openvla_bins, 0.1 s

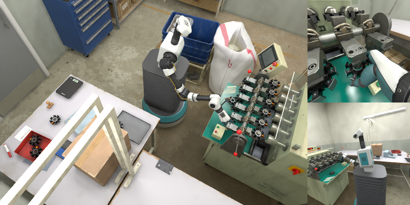R 644 144 1813, 62 33 71, 24 79 -57, 82, tips 16 2 125, 21 102 125, 3 97 125, -13 95 122, -27 96 106. Base. Camera 2469, 0 -53 -85

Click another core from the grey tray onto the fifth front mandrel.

128 127 127 128 128 128 179 128 128 128 128 128 128 128 128 128 128 128 128 128 128 128 128 128 128
